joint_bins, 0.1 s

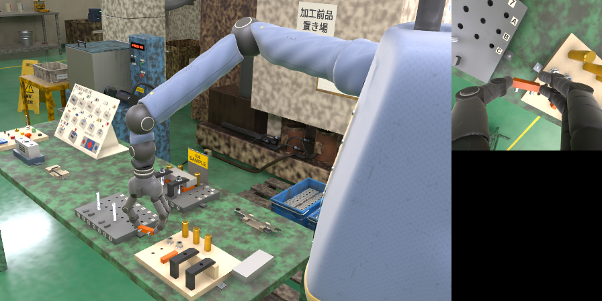R joints 96 33 -125 97 -60 3 -39, 764 -220 61, -3 -1 -100, -98 -20 3, 49, tips 0 -38 176, 15 31 177, -15 36 178. Torso joints 846. Base. Camera 49 773 825, 38 -84 -38, -90 -42 4

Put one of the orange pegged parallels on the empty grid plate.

131 127 123 129 133 129 91 58 128 128 128 128 128 128 128 128 128 128 128 128 128
